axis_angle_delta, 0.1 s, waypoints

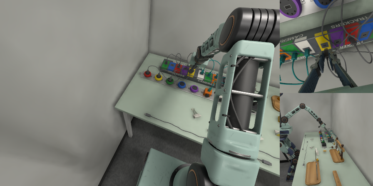R 749 65 111, 57 -1 -82, 2 100 1, 15. Base. Camera -13 163 725, 53 22 -82, 38 -92 0

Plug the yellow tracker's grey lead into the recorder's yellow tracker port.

position: -0.3 -0.1 -1.1; rotation: -0.18 0.33 0.93 0.1; gripper: 0.0
base: 0.0 0.0 0.0
